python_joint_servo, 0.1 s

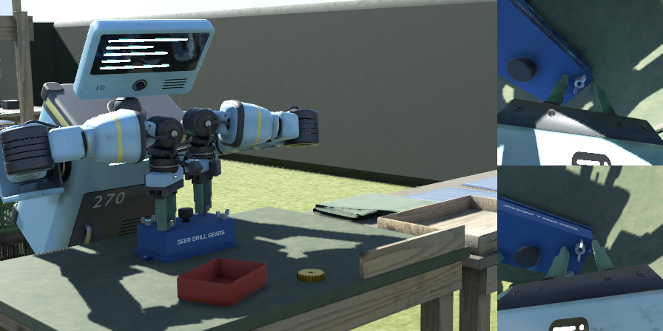R joints 136 30 -90 117 104 -91 55, 417 -88 87, -1 1 -100, 52 -85 -2, 44. L joints 130 28 -80 130 104 -97 -46, 342 78 91, 0 1 -100, -51 86 1, 44. Torso joints 320. Base. Camera 1897 -1135 490, -74 65 -15, 66 75 -2
right.servo_j([2.374, 0.530, -1.564, 2.039, 1.819, -1.582, 0.961])
right.gripper.move(0.044)
left.servo_j([2.273, 0.482, -1.392, 2.261, 1.816, -1.685, -0.806])
left.gripper.move(0.044)
torso.move(0.320)
base.move(0.000, 0.000, 0.000)

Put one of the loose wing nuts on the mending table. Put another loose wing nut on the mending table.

right.gripper.move(0.006)
left.servo_j([2.274, 0.481, -1.391, 2.261, 1.816, -1.685, -0.805])
left.gripper.move(0.004)
